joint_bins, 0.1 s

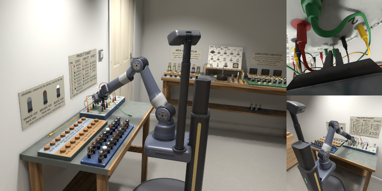R joints 11 38 86 -67 24 84, 643 -202 80, 58 -50 -64, 64 76 -1, 10. Torso joints 378. Base. Camera -168 1675 767, 21 -93 -29, -97 -23 3

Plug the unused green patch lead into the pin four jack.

128 129 129 125 128 131 0 128 128 128 128
